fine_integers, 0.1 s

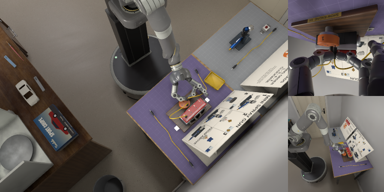R 639 -53 91, 82 -18 -55, 22 98 1, 4, tips 0 -17 159, 30 94 176, 0 10 161, -30 94 177. Base. Camera 903 -377 1388, -30 10 -95, 56 82 -9
63921,-5288,9079,2408,21370,-1190,353,0,-1723,15877,3034,9422,17649,0,960,16125,-3034,9385,17662,0,0,0

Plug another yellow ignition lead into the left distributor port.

63890,-5289,8853,2435,21399,-1176,0,0,-172,14926,3034,9407,17664,0,-1340,14525,-3034,9430,17631,0,0,0
